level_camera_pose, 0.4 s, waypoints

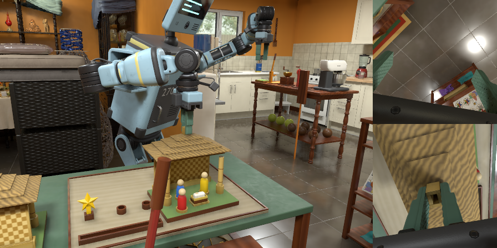R 5 231 841, 0 100 0, 43 0 -91, 17. L 379 20 1455, 0 100 0, 52 0 85, 110. Base. Camera 467, 0 25 97, 100 -2 0
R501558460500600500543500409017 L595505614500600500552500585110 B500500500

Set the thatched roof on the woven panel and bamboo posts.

R504558460501600500543500410000
